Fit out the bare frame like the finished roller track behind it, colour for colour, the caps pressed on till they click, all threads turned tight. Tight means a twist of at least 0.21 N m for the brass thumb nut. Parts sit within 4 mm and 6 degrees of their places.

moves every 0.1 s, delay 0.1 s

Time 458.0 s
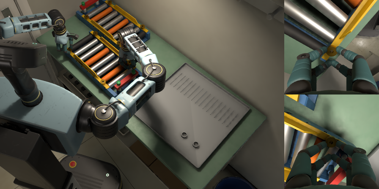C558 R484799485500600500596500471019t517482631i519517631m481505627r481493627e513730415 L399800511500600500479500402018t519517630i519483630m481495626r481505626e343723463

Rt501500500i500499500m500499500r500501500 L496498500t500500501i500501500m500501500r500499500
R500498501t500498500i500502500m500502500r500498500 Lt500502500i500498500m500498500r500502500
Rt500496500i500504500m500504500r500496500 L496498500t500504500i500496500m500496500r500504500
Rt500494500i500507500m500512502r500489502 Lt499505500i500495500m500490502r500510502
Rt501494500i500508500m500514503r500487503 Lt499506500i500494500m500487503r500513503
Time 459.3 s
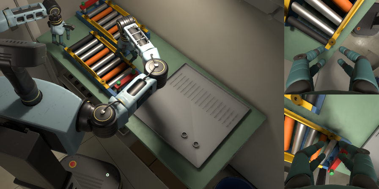C558 R484780486500600500595500470034t518475631i519525631m481524631r481476631e515723415 L398781511500600500479500402034t519525631i519475631m481476631r481524631e340715462

R500486499
hold
hold
hold
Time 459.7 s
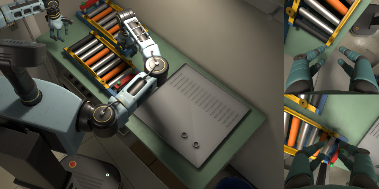C558 R484773486500600500595500470034t518475631i519525631m481524631r481475631e515720415 L398773511500600500479500402034t519525631i519475631m481475631r481524631e339711462

hold
hold
hold
R499500499
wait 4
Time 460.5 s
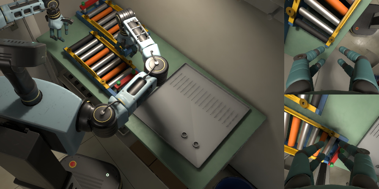C558 R484773486500600500595500470034t518475631i519525631m481524631r481475631e515720415 L398773511500600500479500402034t519525631i519475631m481475631r481524631e339711462

hold
hold
hold
hold
